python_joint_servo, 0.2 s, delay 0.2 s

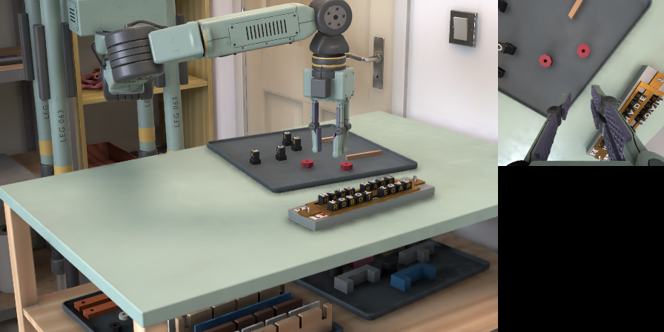R joints 18 107 -81 95 -73 97 -47, 660 271 80, 1 0 -100, 80 61 1, 35. Torso joints 529. Base. Camera 2009 -461 534, -88 37 -31, 39 92 -2
arm.servo_j([0.312, 1.859, -1.407, 1.666, -1.275, 1.701, -0.825])
arm.gripper.move(0.035)
torso.move(0.529)
base.move(0.000, 0.000, 0.000)

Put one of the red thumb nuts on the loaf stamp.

arm.servo_j([0.344, 1.838, -1.352, 1.923, -1.243, 1.674, -0.850])
